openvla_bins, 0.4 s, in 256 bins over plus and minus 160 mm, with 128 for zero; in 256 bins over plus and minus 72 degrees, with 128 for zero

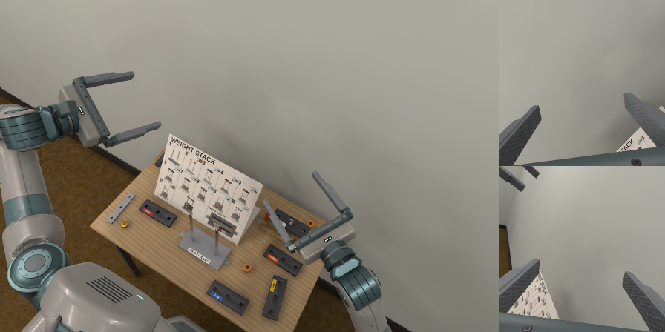R 104 62 819, -44 -71 55, 87 -48 8, 128. L -262 -158 820, 67 -34 66, 48 88 -3, 128. Base. Camera 2047, 9 -56 -83

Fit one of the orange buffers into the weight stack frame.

166 135 192 118 127 124 255 128 128 128 128 128 128 255 128 128 128
